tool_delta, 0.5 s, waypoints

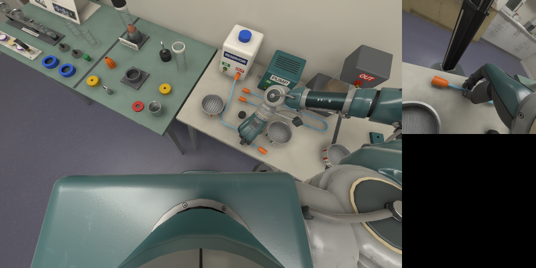R 203 620 172, 6 99 -10, -72 -3 -69, 4, tips 15 34 125, 24 52 126, 6 55 125, -10 41 58, -22 41 52. Base. Camera 641, 0 95 31, 100 0 0

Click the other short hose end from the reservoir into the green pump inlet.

R500500500500500500535t500486500i500522499m500520500r500499507l501498507
